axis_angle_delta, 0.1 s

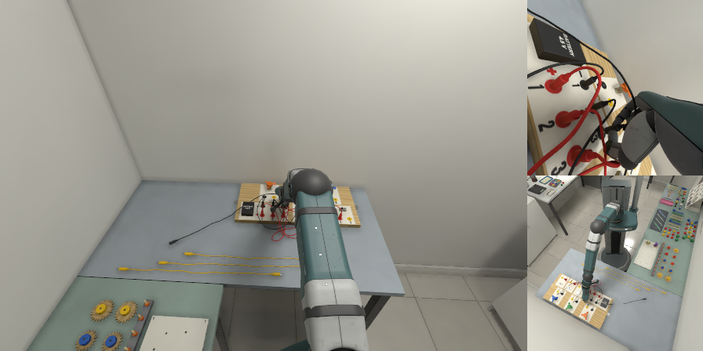R 731 -245 42, 5 -27 -96, 100 -3 6, 0, tips 17 35 107, 19 56 108, 7 44 68. Base. Camera 21 141 872, 72 -29 -63, -37 -93 0

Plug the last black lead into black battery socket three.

position: -0.1 0.0 1.5; rotation: 0.38 -0.29 -0.88 0.4; gripper: 0.0; thumb: 0.4 2.6 -2.0; index: 0.6 -2.4 -2.0; middle: 0.0 0.0 -0.3
base: 0.0 0.0 0.0
